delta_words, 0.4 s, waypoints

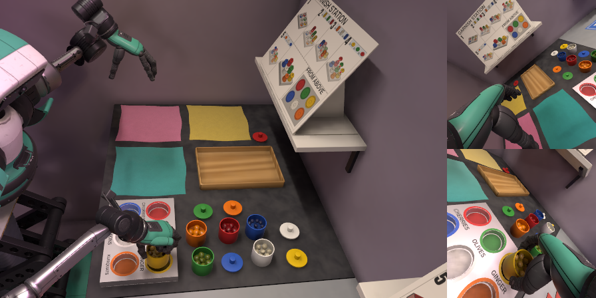R -96 840 579, 0 100 0, 85 0 52, 52, tips 16 12 124, 24 78 125, 6 80 125, -10 42 56, -22 42 51. L -221 556 983, 0 100 1, -99 0 -13, 96, tips 15 12 123, 21 -106 124, 4 -106 125, -13 -107 122, -28 -104 102. Base. Camera 1694, 6 64 77, 100 -10 0

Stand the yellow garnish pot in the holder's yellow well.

R right 1 down 5 near 1 close 14t501515498i499494499m500491498r500500500l501499501 L left 1 up 1 cw 1 B500500500
